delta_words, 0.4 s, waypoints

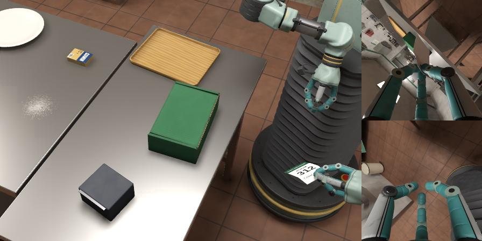R 477 1026 926, -17 89 -42, 42 45 79, 18, tips 0 -17 146, 15 9 146, -15 9 146. L 414 979 630, -66 43 62, 19 89 -41, 0, tips 0 7 146, 5 -4 146, -6 -3 146. Base. Camera 2019, 2 77 64, 100 -3 0

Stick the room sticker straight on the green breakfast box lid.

R left 163 down 7 away 73 tipnear 5 cw 12 tipright 5t500500500i501500499m500499500 L left 113 up 23 away 79 tipaway 0 open 10t500485492i481513485m519510486 B500500500
